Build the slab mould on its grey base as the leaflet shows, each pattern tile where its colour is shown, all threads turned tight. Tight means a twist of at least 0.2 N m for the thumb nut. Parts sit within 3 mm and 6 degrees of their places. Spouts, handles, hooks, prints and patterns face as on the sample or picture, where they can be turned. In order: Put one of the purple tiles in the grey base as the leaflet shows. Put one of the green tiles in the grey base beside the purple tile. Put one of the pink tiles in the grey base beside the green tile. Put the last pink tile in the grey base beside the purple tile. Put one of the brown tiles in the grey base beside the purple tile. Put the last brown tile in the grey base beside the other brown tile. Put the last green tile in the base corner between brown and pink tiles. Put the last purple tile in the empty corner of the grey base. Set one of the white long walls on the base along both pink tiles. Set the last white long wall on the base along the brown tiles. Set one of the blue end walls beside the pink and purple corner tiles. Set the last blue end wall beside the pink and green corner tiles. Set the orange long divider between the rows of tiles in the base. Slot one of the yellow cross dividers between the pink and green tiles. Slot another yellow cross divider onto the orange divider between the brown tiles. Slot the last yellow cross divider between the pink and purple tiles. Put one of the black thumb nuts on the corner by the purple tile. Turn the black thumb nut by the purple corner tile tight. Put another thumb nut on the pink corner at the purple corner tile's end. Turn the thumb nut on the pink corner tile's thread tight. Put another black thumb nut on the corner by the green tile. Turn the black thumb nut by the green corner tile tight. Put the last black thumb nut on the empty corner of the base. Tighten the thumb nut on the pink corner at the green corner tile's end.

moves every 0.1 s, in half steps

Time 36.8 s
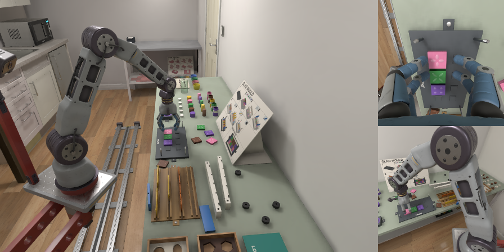C529 R473657531501600501599499512050t518467646i518533646m482533646r482467646e416537480

R591458472500472500500
R606476469499466502500
R610484467500464500500
R611496468498464499500
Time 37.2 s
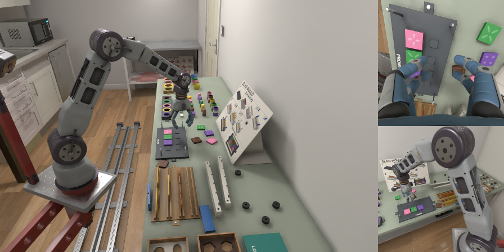C529 R492651525500600501594500534051t518467646i518533646m482533646r482467646e425540478

R610500467498464499500
R611508468498464499500
R610514467501466498500
R604528468501466498500
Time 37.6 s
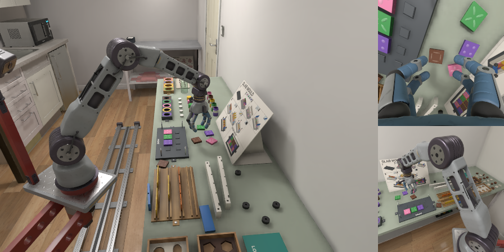C529 R515652518500600500583500556051t518467646i518533646m482533646r482467646e439549478

R593538471501470498500
R568548480498478499500
R537546491498488499500
R513530498
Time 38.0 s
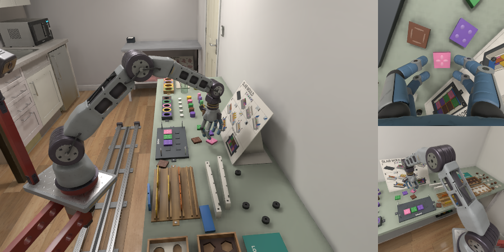C529 R529660513500600500573500569051t518467646i518534646m482533646r482467646e450560478

R503510499
hold
hold
R500500500
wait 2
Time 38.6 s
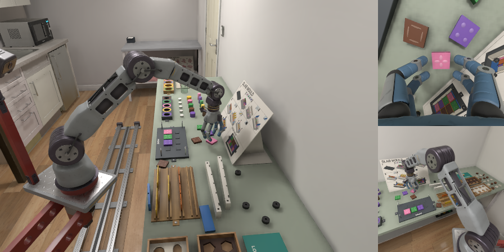C529 R529662513500600499573500569051t518467646i518534646m482533646r482467646e451560478

R500514500
R500530500502502501500
R500540500
R500534500
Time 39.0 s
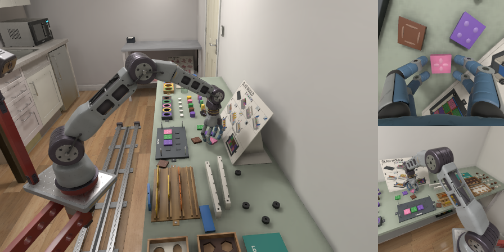C529 R529666513500600500573500568051t518467646i518534646m482533646r482467646e452562479

R500522500
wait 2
R500500500t500501500i500499500m500499500r500501500
Rt500504500i500496500m500496500r500504500
R500498500
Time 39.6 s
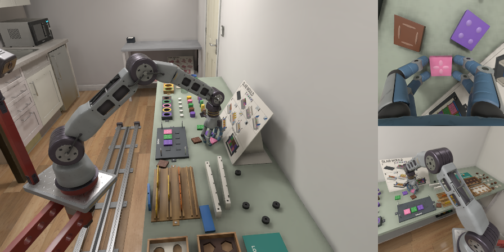C529 R529669513500600500573500568046t518469646i518532646m482531646r482469646e453563479

Rt500504500i500495500m500496500r500504500
Rt500502500m500497500r500503500
R500496500t500506499i500490498m500490498r500510498
R496480498500502500500t500512497i500483495m500482495r500518495
R487458495500506500500t500513496i500481494m500481494r500520494
